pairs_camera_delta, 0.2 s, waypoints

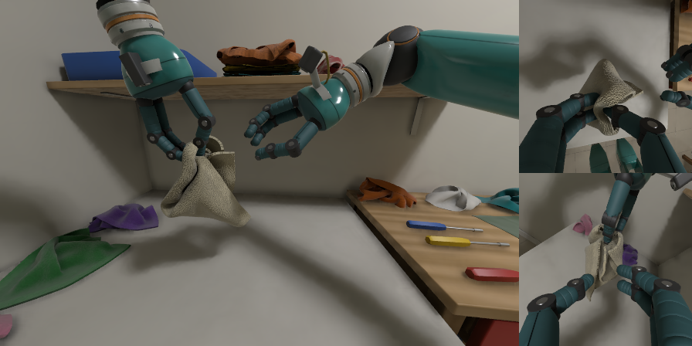R 1 -51 294, -85 50 17, -28 -70 66, 30, tips 0 -24 145, 12 23 147, -12 23 147. L -103 -36 280, 28 84 47, 95 -18 -24, 2, tips 0 4 143, 12 -15 145, -12 -14 145. Base. Head 3 17. Camera 1086, 0 -96 -30

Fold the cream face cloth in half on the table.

R: position x=-16 y=+5 z=+2 rotation rx=+0.0 ry=+0.1 rz=+0.1 grip=-1 thumb thumb_x=+0 thumb_y=+0 thumb_z=+0 index index_x=+0 index_y=+0 index_z=+0 middle middle_x=+0 middle_y=+0 middle_z=+0 | L: position x=+0 y=+0 z=+0 rotation rx=+0.0 ry=+0.1 rz=-0.1 grip=-1 thumb thumb_x=+0 thumb_y=-27 thumb_z=-19 index index_x=+0 index_y=+22 index_z=-10 middle middle_x=+0 middle_y=+25 middle_z=-12 | head pan=+0.1 tilt=+0.1
